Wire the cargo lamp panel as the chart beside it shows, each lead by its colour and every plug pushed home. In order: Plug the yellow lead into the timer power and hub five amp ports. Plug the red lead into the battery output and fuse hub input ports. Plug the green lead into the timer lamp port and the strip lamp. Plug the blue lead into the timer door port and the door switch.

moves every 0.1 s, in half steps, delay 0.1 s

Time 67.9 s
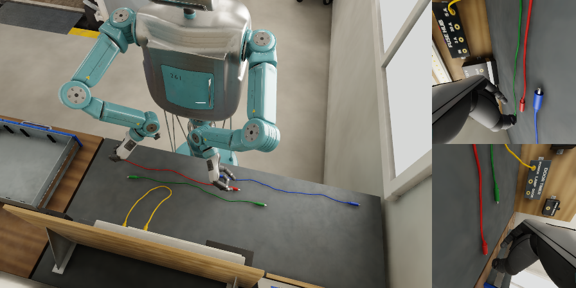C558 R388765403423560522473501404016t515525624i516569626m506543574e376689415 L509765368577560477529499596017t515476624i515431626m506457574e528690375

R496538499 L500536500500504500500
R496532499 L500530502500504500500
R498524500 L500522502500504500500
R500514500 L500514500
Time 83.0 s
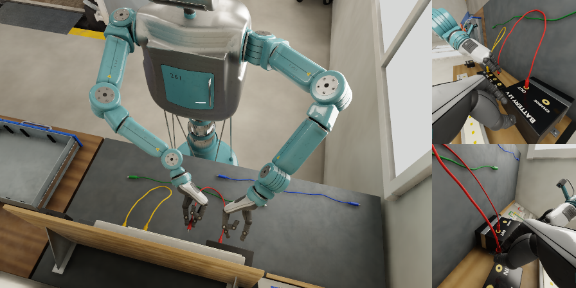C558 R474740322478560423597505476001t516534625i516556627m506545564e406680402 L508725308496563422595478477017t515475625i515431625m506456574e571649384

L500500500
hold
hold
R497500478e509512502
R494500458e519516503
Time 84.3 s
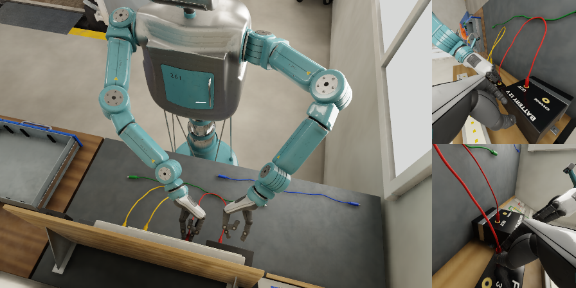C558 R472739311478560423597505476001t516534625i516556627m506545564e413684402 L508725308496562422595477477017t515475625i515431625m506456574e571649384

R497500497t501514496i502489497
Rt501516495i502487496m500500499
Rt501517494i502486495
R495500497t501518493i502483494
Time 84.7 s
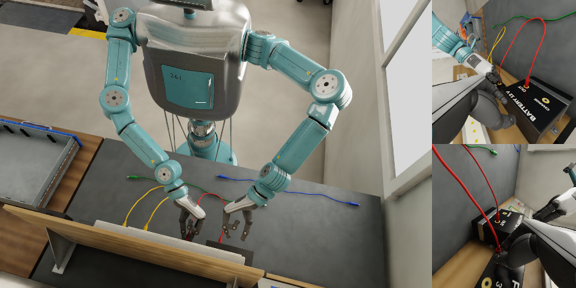C558 R472739311478560423597505476001t516535625i517556627m506545563e413684402 L508725308496563422595477477017t515475625i515431625m506456574e571649384

R494500493t500518494i502482494
R492500492e502504501
R491498490i503480493e502506501
R489500490e502506500
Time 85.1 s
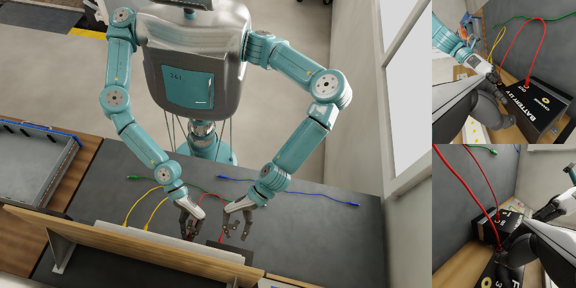C558 R472739310478560423597505476000t516536625i516557627m507545563e413685403 L509725308496562422595478477017t515475625i515431625m506456574e571649384

hold
hold
hold
R495500497t500509497i502491497
R499500502500500500500t500499500i500499500
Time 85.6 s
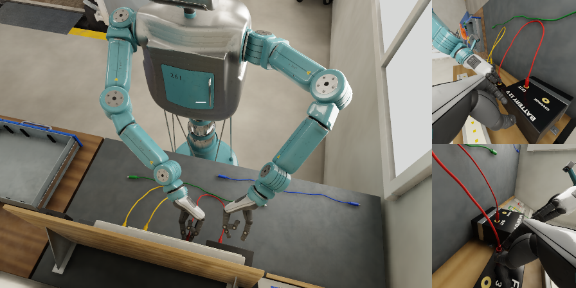C558 R471739310478560423597505476000t516536625i516557627m507545563e413685403 L509725308496562422595477477017t515475625i515431625m506456574e571649384

R500500502i500501500
R500502502t500498500i500501500e497510503
R502506510t500498500i500501500e493518506
R502510518t500498500i499504500e487522507
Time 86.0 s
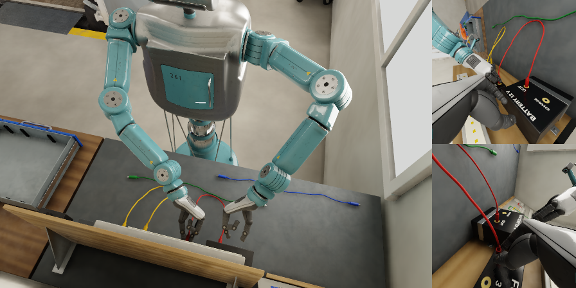C558 R472739311479560423597505477004t516532625i516557627m507545563e412687403 L508725308496563422595477477017t515475625i515431625m506456574e571649384

R503512522t500493499i498513498m500499504e487522507
R503512522t499490499i498519498m500498507e489524505
R503506512500502502500t499493500i499511498m500499506e493514506
Rt499499500i500501499
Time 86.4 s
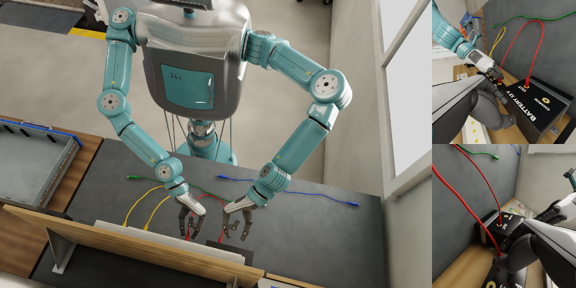C558 R472742315478560423597505476017t515525624i514570626m507543568e409691405 L508725308496563422595477477017t515475625i515431625m506456574e571649384

Rt500504500i501495500m500500502
Rm500500502
Rm500500502
Rt500505500i500496500m500501504
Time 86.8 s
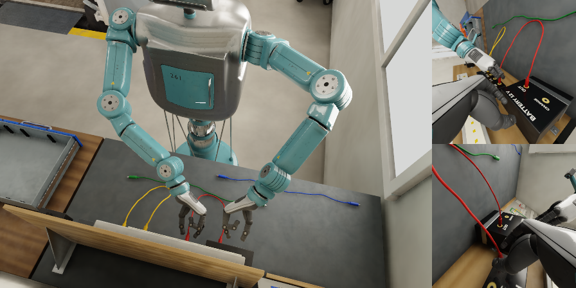C558 R472741315477560423597505476013t515527624i515567625m507543571e410691405 L508725308496563422595477477017t515475625i515431625m506456574e571649384

Ri500495500
Rt500504500i500495500
Rt500504500i501495500
Rt500504500i501495500
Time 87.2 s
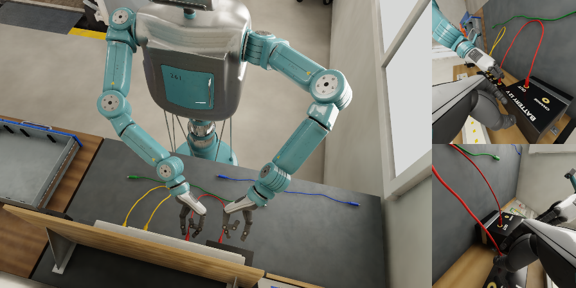C558 R472741315477560423597505476007t515531624i515562625m507544574e410691405 L508725308496563422595477477017t515475625i515431625m506456574e571649384

R502500500t500504500i501495500
Rt499505500i500495500
Rt499505500i500495500
Rt499505500i500495500
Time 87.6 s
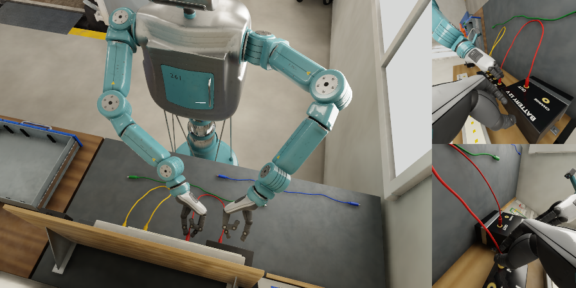C558 R473741315477560423597505476000t515536625i516556626m507544574e410691405 L508725308496563422595477477017t515475625i515431625m506456574e571649384

Rt500502499i500498499
Rt500505498i501494498m500500499
Rt501509497i502492497m500500497
Ri502491497
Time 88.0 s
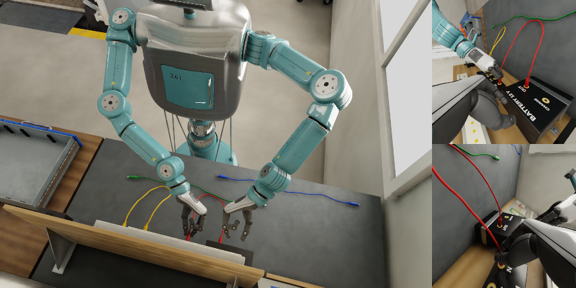C558 R473741315477560423597505476000t515537625i516555626m507544574e410691405 L508725308496563422595477477017t515475625i515431625m506456574e571649384

Rm500500497
Rm500500497
Rm500500497
Rm500500497
hold
Rm500500497
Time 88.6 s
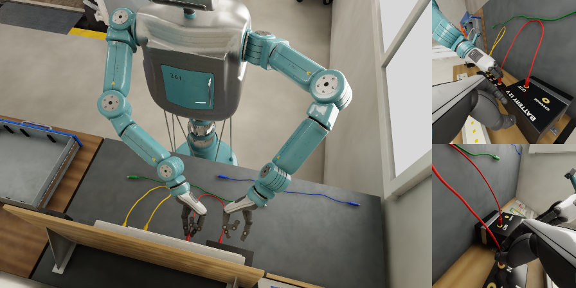C558 R472741315477560423597505476000t515538624i517555626m507544567e410691405 L508725308496563422595477477017t515475625i515431625m506456574e571649384

hold
Rm500500497
hold
Rm500501498
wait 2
R500496500
R498494499
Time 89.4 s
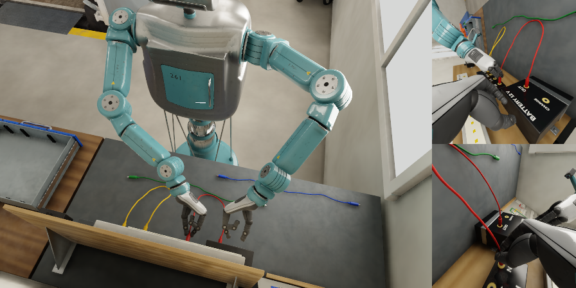C558 R472741315477560423597505476000t515538624i517555626m507545563e410691405 L508725308496563422595477477017t515475625i515431625m506456574e571649384

R497494495
R496496491
R493498487
R490498484500500500500
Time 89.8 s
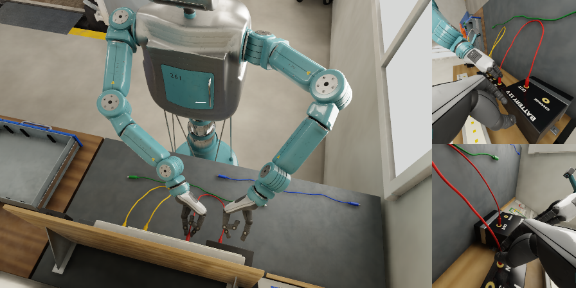C558 R472740314478560423597505476000t516538625i517554626m507545563e410690404 L509725308496562422595477477017t515475625i515431625m506456574e571649384

R485498481
R484498479
R485500483
hold
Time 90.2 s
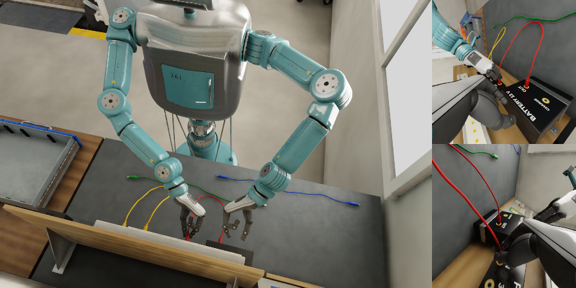C558 R472740313478560423597505477000t517538625i517554625m507545563e411689404 L509725308496562422595477477017t515475625i515431625m506456574e571649384

R492502492e501510504
R492502494e500514506
Re499510504
R494500493
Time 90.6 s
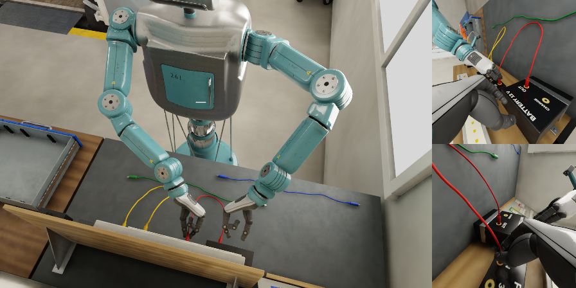C558 R472740313478560423597505476000t517538625i517554625m507545563e410691405 L508725308496562422595477477017t515475625i515431625m506456574e571649384

hold
hold
R496500499t499507498i500494498
R499500502t499499499i499503499m500499504
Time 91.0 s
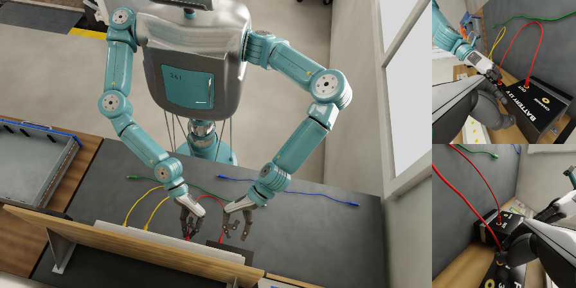C558 R472740313478560423597505476000t517538625i517554626m507545563e410691405 L509725308496563422595477477017t515475625i515431625m506456574e571649384

Rt498490500i498511500m500498508
R500498502t499487500i498514500m500499509
R503486512t499489500i498513500 L501504504497496505500
R505476521t500494500i500506500 L504506509492492510500
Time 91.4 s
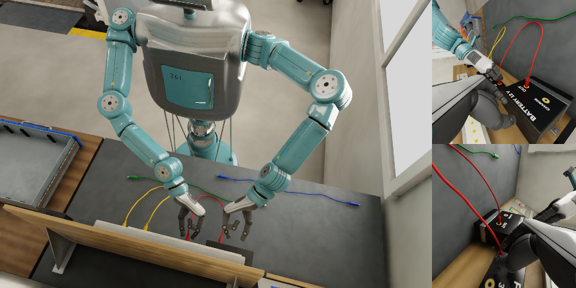C558 R472739314478560423597505476014t515527624i515567625m507544573e409692405 L508725308496562422595478478017t515475625i515431625m506456574e572649384

R500468533500504500500m499500502 L508510515487488514500
R490466542500512500500 L508512516485484516500
R476472543500520498500 L509514518482482519500
R465480542500526498500 L509516520481480521500
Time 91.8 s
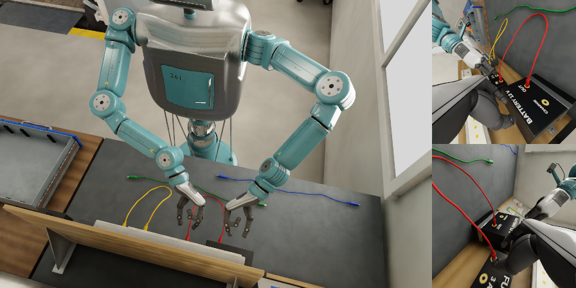C558 R469733322472560425595505468017t515525624i516569625m506544574e402693406 L510727311498553415599488490017t515475625i515431625m506456574e577654387

R459486543500528500500 L513518526483478521500e534552522
R458490546498530500500 L515518527484476520500e530554521
R456494546498532500500 L516518529487474522500e526556522
R456500546500532500500 L516520529491474521500e522554521
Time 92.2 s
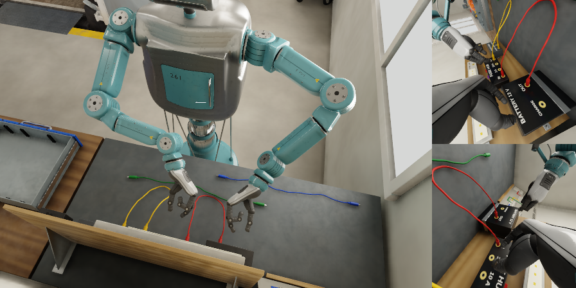C558 R460731332457560432586504449017t515524624i516569625m506544574e396697409 L513731317506544410600504508017t515475625i515431625m506456574e584665392

R457500544500530500500 L516518529493472520500e515546517
R458508546500530500500 L516522531495470520500e507542511
R455508544500530500500 L516522531496468517500e501536506
R455512544500532500500 L517522533500468515500e494530500
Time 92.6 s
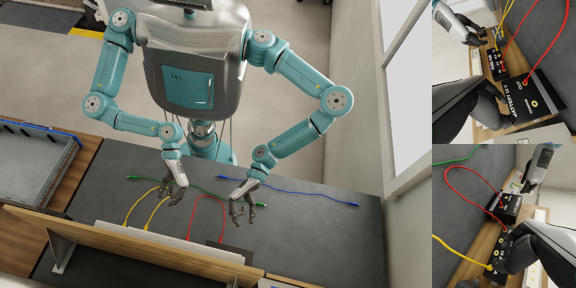C558 R450731342444560443573503432017t515524624i516569625m506544574e392701413 L517735323519542411594518529017t515475625i515431625m506456574e585674394

R455512544498532500500 L517522533501468514500e490522494
R457514544498530500500 L516520531503466512500
R457516544500530500500 L516522531504466509500
R455516542500530500500 L516520531506466509500
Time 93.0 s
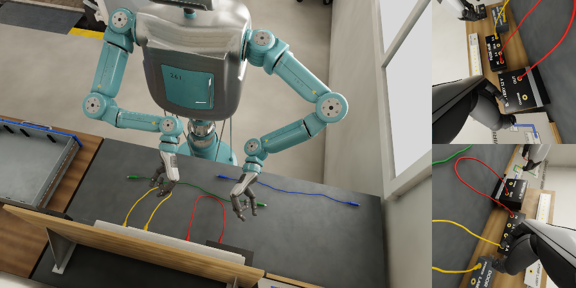C558 R440734352433560456556502417017t515524624i516569625m506544574e391706416 L522739330536546419582526551017t515475625i515431625m506456574e583679393

R455518544500530500500e493516514 L516520531510466506500
R455518544500532500500e493514514 L516520531511466503500
R455522544500532500500e494518516 L516520529511468501500
R455524542500530500500 L516520529513468501500
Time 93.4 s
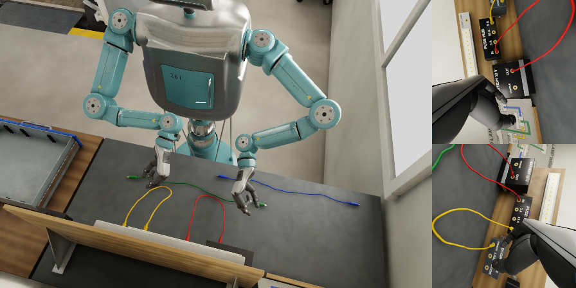C558 R430738362425560472536502407017t515524624i516569625m506544574e389709420 L526744337552553433566524571017t515475625i515431625m506456574e579684390

R455528542500530500500 L516520529515468500500
R455532542500530500500 L515520527516468498500
R455538544500530500500 L517520527516470496500
R455542544500530500500e503552553 L517520527517470494500
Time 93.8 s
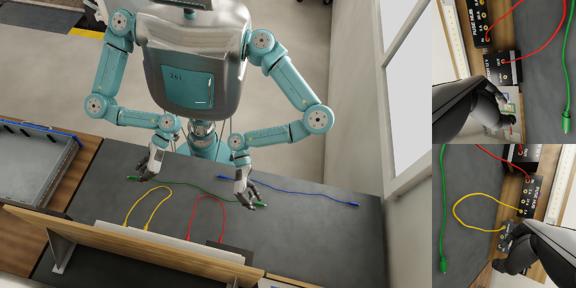C558 R420745372421560489515502401017t515524624i516569625m506544574e387714425 L530748344566559453548515586017t515475625i515431625m506456574e574688388

R457546542500530500500e510562565 L517520527519472493500
R460552537500526502500e509550560 L515522525519474493500
R473554523499518502500 L511536520515478494500
R485552514498510500500 L508550515509484496500e476524494
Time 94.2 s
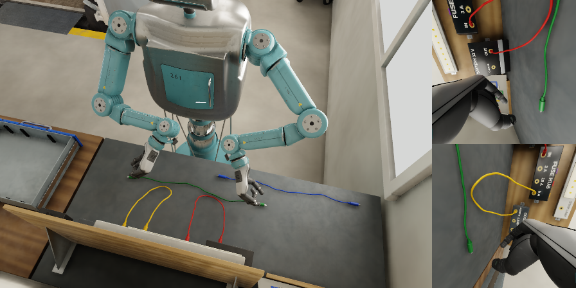C558 R412755380420560504496501400017t515524624i516569625m506544574e388725437 L533754350576560474531501595017t515475625i515431625m506456574e570691387

R495546505 L506552507506492499500e481522497
R498536500 L503544503e485518500
R500520500 L500526502500500500500
hold
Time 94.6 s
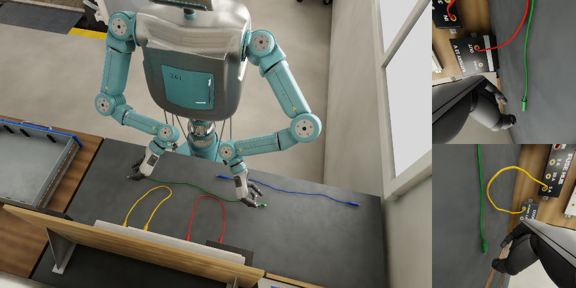C558 R412763380420560505495501400017t515524624i516569625m506544574e389727439 L534763351577560479528499596017t515475625i515431625m506456574e566695386

hold
hold
R500514500 L500514498500498500500
R498530499500502500500 L500530498
R498540499 L498538500500496500500
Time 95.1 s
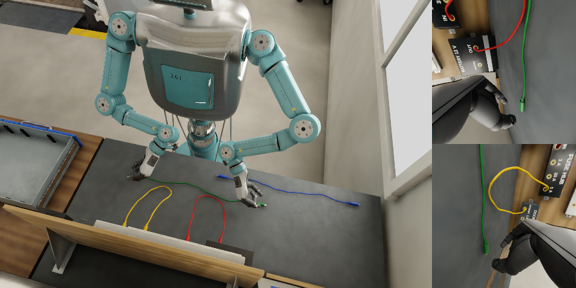C558 R412765380420560505495501400017t515524624i516569625m506544574e390727440 L534765351577560479527499596017t515475625i515431625m506456574e565697387

R498540499500502500500 L500538500500496500500
R498534500 L500532500500496500500
R500524498 L500522498
R500512500 L498512500
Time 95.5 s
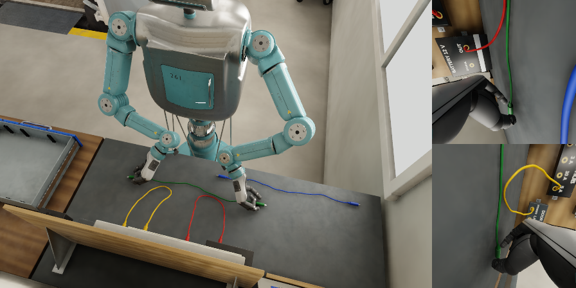C558 R411773380420560506493501400017t515524624i515569625m506544574e392729441 L534772351578560481524499597017t515475625i515431625m506456574e562701387

L498506500500500502500
R500508500 L500506500t501500500i501500500
hold
Rt502500500
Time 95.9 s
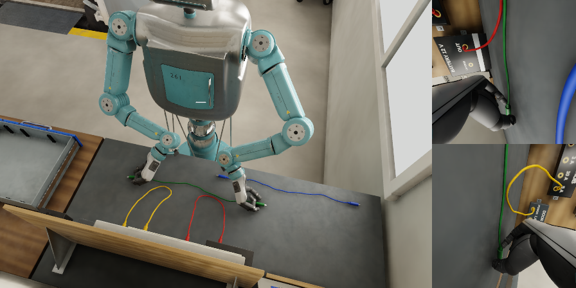C558 R411773380420560506493500400017t514525624i515569625m506544574e392729441 L534772351578560481524500597017t514475625i514431625m506456574e562701387

Rt501506500i500496500 Lt501494500i501505500
Rt501505500
Rt502505500i501496500 Lt501494500
Rt502505500i501495500 Lt501495500i501506500
Rt501505500 Lt501495500i501507500
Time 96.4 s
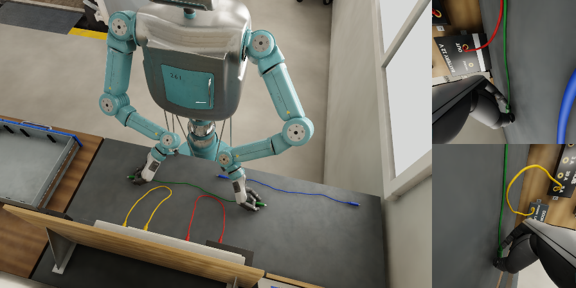C558 R411773380420560505493500400012t514528624i515567625m506543574e392729441 L534772351578560481524500597011t514470625i515433626m506456574e562701387

Rt501505500i501494500 Lt501495500
Rt501505500i501493500 Lt501494500i501509499
Rt501505500i501492500 Lt501494500i502510499
Rt501505500i501491499 Lt501494500i502511499
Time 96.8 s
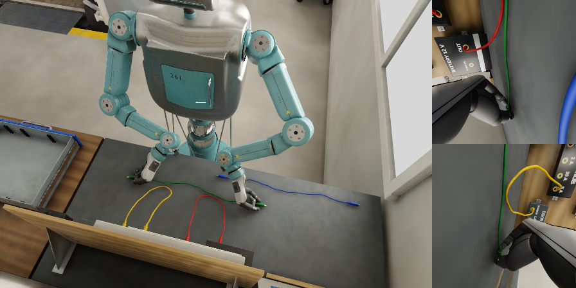C558 R411773380420560505493500400006t514534625i515565627m506543574e392729441 L534772350578560481524500597004t514464625i515435627m506456574e562701387

R497508505t501505500i502489499 Lt501494500i502512499
Rt501505500i502488499 Lt500496499i502513498
Rt501506499i502487498 Lt501493497i502512496
Rt501504499i502489497 Lt502488495i503517494m500500497
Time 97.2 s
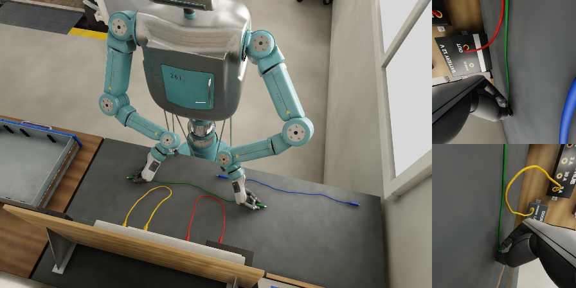C558 R411773380420560505494499400000t515538625i515562628m506544574e392729441 L534772350578560480524501597000t515461625i515438628m506456574e562701387

Rt502509497i503484495m500500498 Lt502483494i504522492
Rt502514494i504479492m501500497 Lm500500497
Rt502515494i504478492 Lt501486495m500500497
Ri504477492m500500497 Lm500500497
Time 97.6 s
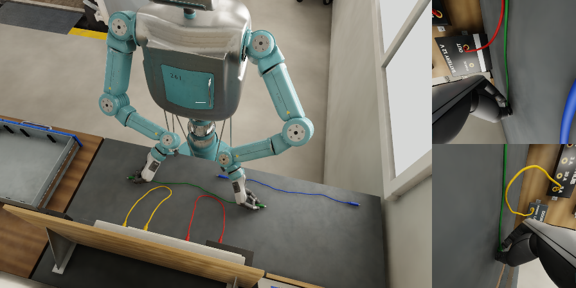C558 R411773379420560505494499400000t515540624i515561627m506544572e392729441 L534772350578560480524501597000t515459624i515438627m506456571e562701387

Rm500500497 Lm500500497
Rt501514495m500500497
Lm500500497
Rm500500497
R499506504 L501504506
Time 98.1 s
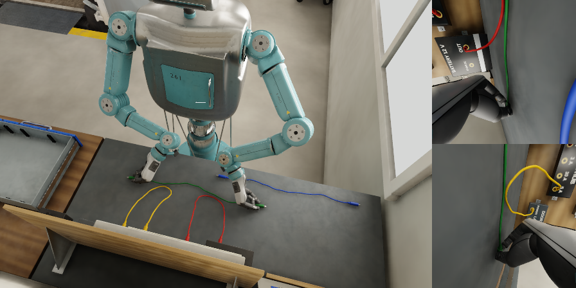C558 R411773379420560505494499400000t515540624i515561627m507544568e392729441 L534772350578560480524501597000t515459624i515438627m506456566e562701387

R499488504 L501486506m500500497
R500464506m500500497 L503462505
R500438508t501513496i503481494 L504432507t501487496i502518494e523462492
R504426516t501509497i502486496m500500497 L502420518t501491497i502513496m500499499
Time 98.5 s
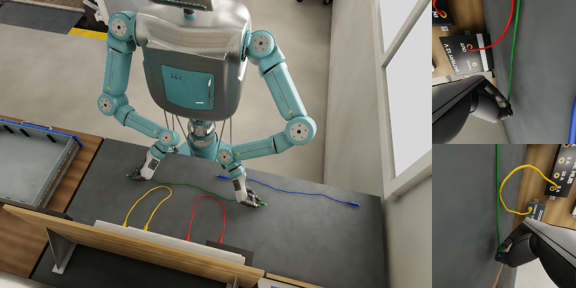C558 R411766381420560506494501400000t515538625i515559627m507544565e390728440 L534765352577560481524499597000t515461625i515440627m506456563e565697387

R512426538502498500500t501508498i502489497m500501498e503516530 L497422538501506498500t501491497i502512496
R516432556502492500500t501512496i502487496m500501499e524542572 L486432551503512495500t501488496i502513496
R508442539500482502500t501514496i502486496e516536570 L460446531504522493500t502486495i502514495
R497452505501472504500t501515495i502485495e492514541 L436458500506530490500t502484495i503515495
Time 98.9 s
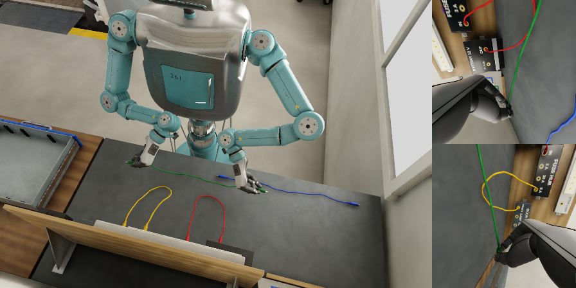C558 R414751389421561500500501400000t515537625i515559627m507545563e391733450 L530750359577559475533497594000t515462625i515440627m506455563e568691386

R492464477501466504500t501516494i503483494e477500522 L420468477508536490500t501486495i502513495
R493472471500464502500t501511496i502487496 L417472473508536492500t501490497i501510497
R494478475500464502500t501509498i502489497 L419476475508536492500
R495484479500464500500t501510497m500500501 L421478474508536490500m500501501
